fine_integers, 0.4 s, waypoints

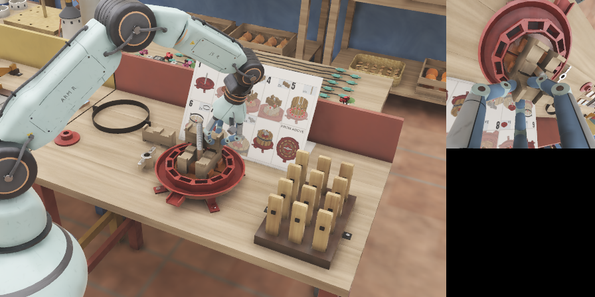R 499 -235 155, 1 30 -95, 1 95 30, 24, tips 0 -16 144, 20 10 146, -19 10 146. Base. Camera -554 -740 946, 74 35 -58, 43 -90 2
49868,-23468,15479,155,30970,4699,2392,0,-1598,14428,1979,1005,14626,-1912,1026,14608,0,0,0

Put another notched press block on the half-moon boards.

49877,-23472,13812,148,30964,4715,903,0,289,13405,-1932,-408,11823,1975,-414,11903,-3,-26,0
